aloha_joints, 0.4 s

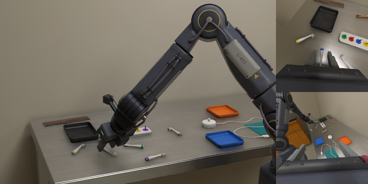R joints -4 -9 -3 120 47 61 90, 350 -82 298, 22 86 -45, 94 -32 -13, 110. L joints 20 35 -53 98 88 42 68, 414 607 25, 62 17 -77, 27 -96 0, 36. Torso joints 488. Camera -788 971 610, 89 -35 -31, -36 -93 1
[0.354, 0.609, -0.923, 1.716, 1.537, 0.730, 1.186, 0.33, -0.071, -0.158, -0.054, 2.094, 0.828, 1.069, 1.577, 1.00, 0.488]

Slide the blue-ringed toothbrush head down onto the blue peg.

[0.369, 0.631, -0.906, 1.706, 1.563, 0.727, 1.168, 0.33, -0.071, -0.158, -0.054, 2.094, 0.828, 1.069, 1.577, 1.00, 0.488]
